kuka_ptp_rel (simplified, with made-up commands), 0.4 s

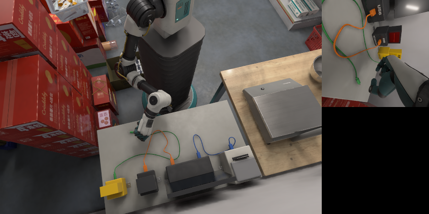R joints -8 26 113 -26 -94 19, 311 -484 930, -39 -55 -73, 84 -53 -5, 13, tips 18 27 107, 17 67 108, 7 43 74, -10 40 66, -21 39 59. Torso joints 408. Base. Camera 578 -508 1844, -31 21 -93, 62 79 -3

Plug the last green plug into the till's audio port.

PTP_REL {A1 -0.78, A2 -2.81, A3 -3.33, A4 -2.67, A5 0.23, A6 9.39}
GRIP(13.8)
